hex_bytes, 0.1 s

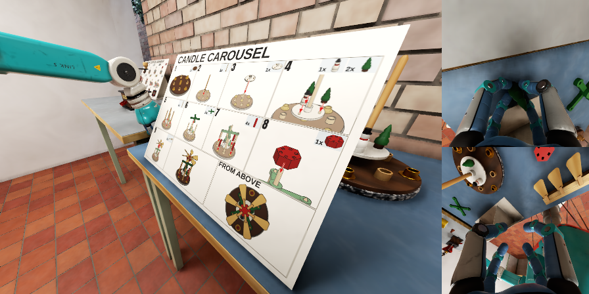R 326 -93 86, -38 91 17, -61 -11 -79, 40, tips 0 -26 123, 27 0 123, 0 27 123, -27 0 123. L -192 202 472, 29 93 23, 7 -26 96, 19, tips 0 16 123, 16 0 123, 0 -16 123, -16 0 123. Base. Head 8 27. Camera 1004, 0 46 89, 100 0 0

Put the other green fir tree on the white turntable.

800800800800800800AF2800800800800800800800800800800800800800800800800800800F92800800800800800800800800800800800800800800800800800
